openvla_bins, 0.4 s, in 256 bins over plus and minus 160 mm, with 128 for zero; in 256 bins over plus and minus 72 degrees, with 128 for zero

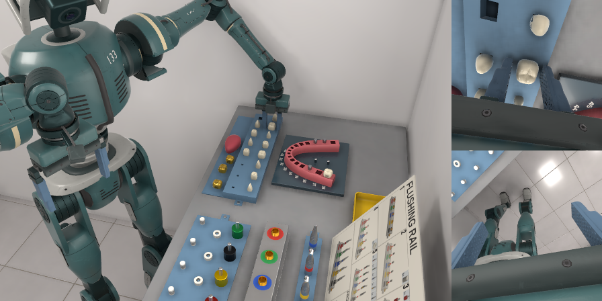R -279 69 822, 3 79 62, -67 47 -58, 110. L 164 -90 1544, 3 79 62, 96 15 -24, 37. Base. Camera 923, -3 -79 -62

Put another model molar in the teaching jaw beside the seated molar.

128 128 128 128 128 128 255 128 128 128 128 128 128 0 128 128 128
